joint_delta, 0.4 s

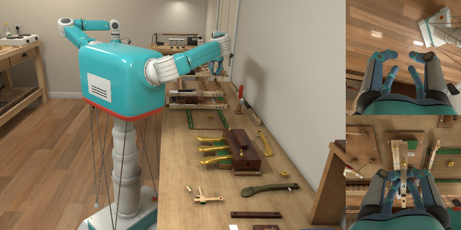R joints 101 39 -87 61 -72 89 43, 575 -170 1040, -1 0 -100, -100 2 1, 15, tips 0 -14 122, 15 0 122, 0 15 122, -14 0 122. L joints 85 114 -71 127 -68 90 -41, 301 442 1069, 1 0 -100, 29 -96 0, 35, tips 0 25 123, 25 0 123, 0 -24 123, -24 0 123. Torso joints 434. Base. Camera -756 -1050 1460, 67 62 -41, 68 -73 2

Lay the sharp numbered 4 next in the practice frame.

R447504484555469435527485t500511494i483498490m502486492r515498492 L500501500500500500500501i501500500m500500500r500500500 B500500500
